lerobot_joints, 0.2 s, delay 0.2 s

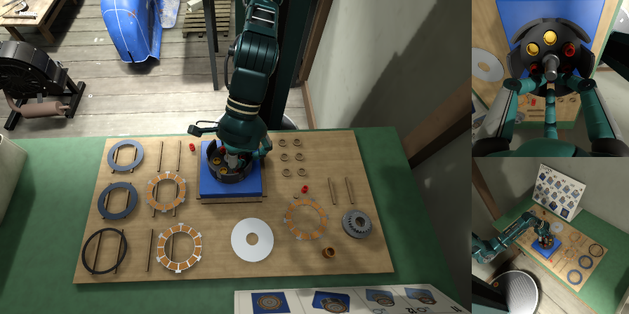R joints -7 0 103 -10 -67 -156, 438 38 917, -3 9 -100, -97 25 5, 19, tips 0 -16 153, 14 8 153, -19 11 152. Torso joints 831. Base. Camera 715 92 1450, -45 -12 -89, -24 97 -1
{"j1.pos": -6.9, "j2.pos": 0.0, "j3.pos": 103.3, "j4.pos": -10.3, "j5.pos": -67.2, "j6.pos": -156.1, "grip.pos": 13, "thumb_x.pos": 0.0, "thumb_y.pos": -15.6, "thumb_z.pos": 152.6, "index_x.pos": 13.8, "index_y.pos": 7.9, "index_z.pos": 152.6, "middle_x.pos": -18.8, "middle_y.pos": 10.8, "middle_z.pos": 152.2, "t1.pos": 830.7, "forward.pos": 0.0, "left.pos": 0.0, "turn_left.pos": 0.0}

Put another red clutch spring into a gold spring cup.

{"j1.pos": -6.9, "j2.pos": 0.0, "j3.pos": 103.4, "j4.pos": -10.4, "j5.pos": -67.2, "j6.pos": -156.1, "grip.pos": 14, "thumb_x.pos": 0.0, "thumb_y.pos": -16.6, "thumb_z.pos": 152.5, "index_x.pos": 14.9, "index_y.pos": 8.0, "index_z.pos": 152.6, "middle_x.pos": -19.8, "middle_y.pos": 11.8, "middle_z.pos": 152.2, "t1.pos": 830.7, "forward.pos": -0.2, "left.pos": 0.0, "turn_left.pos": 0.0}
